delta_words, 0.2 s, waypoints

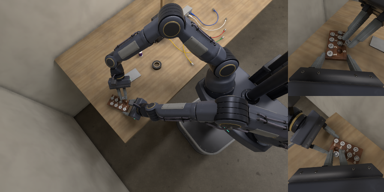R -186 761 297, 5 83 -56, -100 0 -9, 18. L -167 808 252, -69 64 32, 42 0 91, 70. Camera 828, -8 93 37, 100 9 0

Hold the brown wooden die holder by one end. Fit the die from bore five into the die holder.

R down 5 near 11 close 8 L right 0 tipaway 0 close 11
